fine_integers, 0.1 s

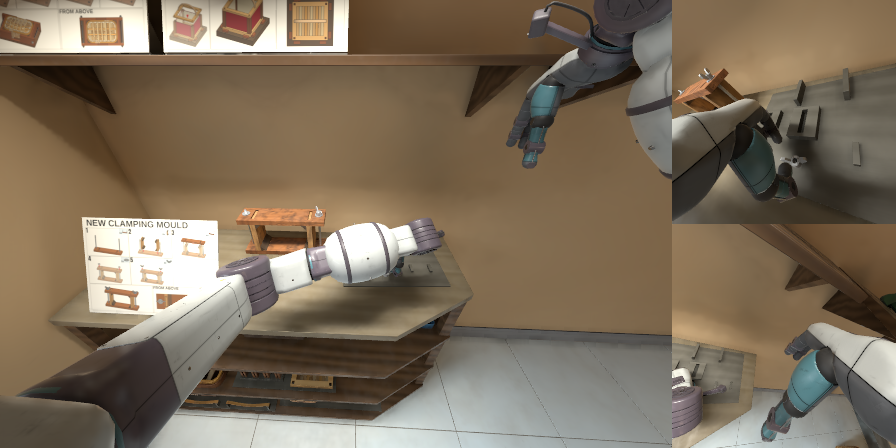R 738 -229 502, 0 0 -100, 99 -17 0, 119, tips 21 -14 152, 30 130 154, 6 130 155. L 783 -1 51, 0 -1 -100, -63 -78 1, 23, tips 24 -28 133, 25 -89 135, 9 -55 92. Camera 190 22 641, 79 21 -58, 26 -97 0
73828,-22887,50199,-24030,-20192,-45,11900,2131,-1358,15191,2994,12958,15360,575,13027,15451,78302,-83,5063,29528,-10510,63,2334,2411,-2790,13338,2494,-8871,13512,894,-5458,9228

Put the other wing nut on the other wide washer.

73803,-22804,50277,-24028,-20195,-60,11900,2124,-1353,15192,2996,12954,15362,572,13023,15453,78484,-661,4221,29773,-9887,115,2311,2421,-2746,13333,2498,-8889,13506,896,-5397,9156
